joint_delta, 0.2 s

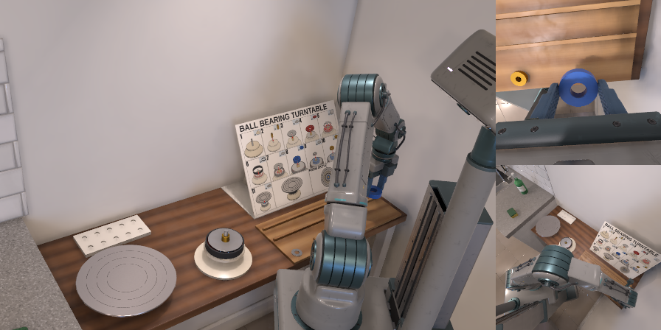R joints 94 42 -25 93 22 49 -74, -146 -520 123, -1 -2 -100, -80 -60 2, 55. Torso joints 536. Base. Camera 326 865 1060, -4 -84 -54, -99 -2 10

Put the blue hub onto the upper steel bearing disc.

R434439483589492476534495 T499 B500500500
